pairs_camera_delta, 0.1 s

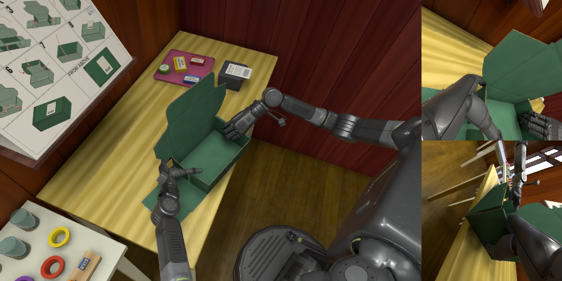R 80 -24 1037, -53 32 78, -52 61 -60, 9, tips 12 37 124, 21 60 124, 4 60 125, -13 59 121, -28 59 109. L -95 68 896, 61 -46 65, 79 32 -52, 96, tips 9 31 113, 19 -109 123, 4 -106 125, -10 -41 66, -21 -39 59. Base. Camera 852, 4 -58 -81

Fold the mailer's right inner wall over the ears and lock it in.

R: position x=-5 y=+0 z=+4 rotation rx=+0.4 ry=-1.1 rz=+0.8 grip=-4 thumb thumb_x=+3 thumb_y=+4 thumb_z=-1 index index_x=+0 index_y=-1 index_z=-1 middle middle_x=+0 middle_y=+0 middle_z=+0 little little_x=+0 little_y=-1 little_z=+0 | L: position x=-4 y=-1 z=+3 rotation rx=-0.2 ry=+0.0 rz=-0.1 thumb thumb_x=+0 thumb_y=+1 thumb_z=+0 index index_x=+2 index_y=-1 index_z=+0 middle middle_x=+0 middle_y=+0 middle_z=+0 ring ring_x=+0 ring_y=+0 ring_z=+0 little little_x=+1 little_y=+0 little_z=-1 | base forward=+0 left=+0 turn_left=+0.0
